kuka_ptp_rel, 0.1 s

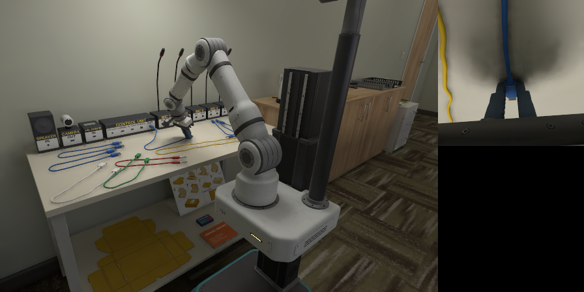R joints 91 38 97 -35 46 105, -44 -582 815, -42 -7 -90, 16 -99 0, 15. Torso joints 385. Base. Camera 662 507 1301, -60 -70 -38, -77 63 3

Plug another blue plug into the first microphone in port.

PTP_REL {A1 0.00, A2 -0.21, A3 0.02, A4 0.10, A5 0.15, A6 -0.14}
GRIP(0.0)
